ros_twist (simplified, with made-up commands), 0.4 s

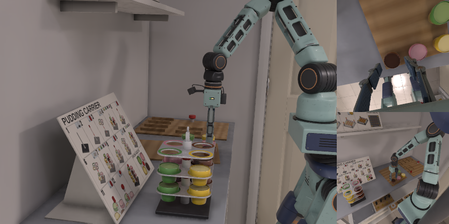R 396 -17 94, 1 0 -100, 0 -100 0, 67. Base. Camera 368 1407 474, 13 -97 -20, -99 -14 3

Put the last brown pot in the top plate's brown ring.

twist: {linear: {x: 0.002, y: 0.003, z: -0.014}, angular: {x: -0.01, y: 0.00, z: 0.00}}
gripper: {position: 0.067}
cmd_vel: {linear: {x: 0.000, y: 0.000}, angular: {z: 0.000}}
